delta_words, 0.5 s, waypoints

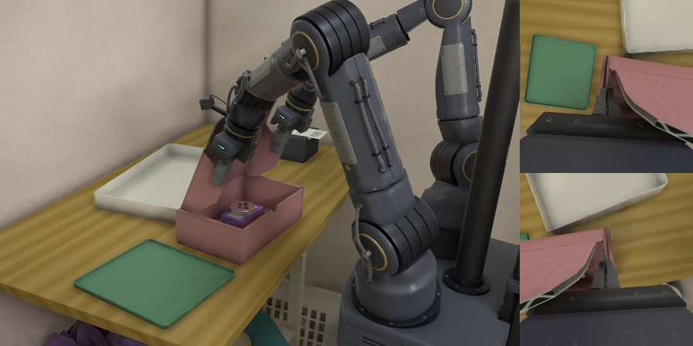R 64 484 1361, -33 92 20, 57 2 82, 3. L -69 483 1145, -33 92 20, 48 -2 88, 3. Base. Camera 1504, 1 38 93, 100 -4 0

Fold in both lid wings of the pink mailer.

R right 19 down 27 near 9 tipaway 8 ccw 3 tipleft 11 open 19 L right 16 down 27 near 13 tipaway 6 cw 3 tipleft 12 open 1 B500500500
